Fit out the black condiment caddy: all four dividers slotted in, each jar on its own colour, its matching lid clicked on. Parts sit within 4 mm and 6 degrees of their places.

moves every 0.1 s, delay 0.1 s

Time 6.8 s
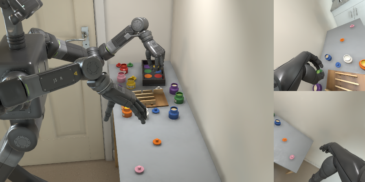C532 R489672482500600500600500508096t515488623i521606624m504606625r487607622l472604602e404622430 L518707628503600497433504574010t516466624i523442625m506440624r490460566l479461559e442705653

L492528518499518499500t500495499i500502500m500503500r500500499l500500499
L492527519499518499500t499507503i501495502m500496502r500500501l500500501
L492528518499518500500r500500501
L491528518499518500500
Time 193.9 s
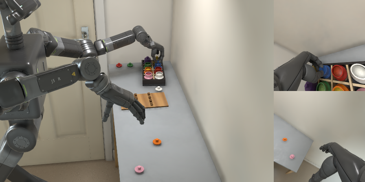C532 R488672482500600500600500509096t515488623i521606624m504606625r487607622l472604602e404622430 L526736707503600504415505448004t515462623i524442626m506445625r490457556l478458551e432701667

L500515500t501488496i498507498m500505498
L500509500t500496499i499502499m500502499
L500503500t500501500i500499500m500499500
L499498500t500501500i500498500m500499500
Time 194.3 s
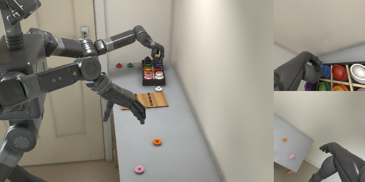C532 R489672482500600500600500508096t515488623i521606624m504606625r487607622l472604602e404621430 L526736707502600504415504448004t515462624i524442625m505444625r490457556l478458551e432700667

L499494500t500502500i500498500m500498500
L500491500t500502500i500498500m500497500
L500486500t500503500i500497500m500496500
L498483500r500501501l500500501
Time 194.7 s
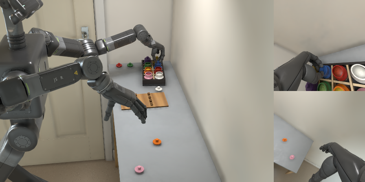C532 R489672483500600500600500508096t515488623i521606624m504606625r487607622l472604602e404622430 L527735707501600504414502448009t515465624i524440626m505442625r490457556l478458551e432700667

L490481505500498500500t500503500i500497500m500496500r500502504l501502503
L480482511500496500500t500503501l501503504
L466486519499494500500r500501506l500501504
L456492523498493500500i499500500m501499501r500501505l500500502e464504523
